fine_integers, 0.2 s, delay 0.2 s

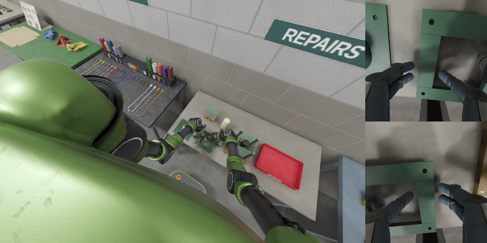R 514 -3 28, 0 -4 -100, 1 -100 4, 44, tips 0 -31 145, 12 30 146, -12 30 146. L 477 119 28, 0 3 -100, 1 -100 -3, 44, tips 0 31 145, 12 -29 146, -12 -30 146. Base. Camera 89 36 1018, 40 26 -88, 54 -84 0
51408,-340,2837,31064,174,-49,4415,0,-3132,14514,1152,2964,14618,-1152,3022,14629,47715,11860,2845,-31126,-181,23,4398,0,3137,14501,1151,-2943,14621,-1151,-2999,14634,0,0,0

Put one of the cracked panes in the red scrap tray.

51385,-626,6169,31078,175,-49,4545,0,-3167,14494,1151,3010,14626,-1152,3089,14635,48401,13224,7009,-31202,-451,-27,4512,0,3171,14481,1151,-3093,14620,-1151,-3020,14651,18,-13,-1
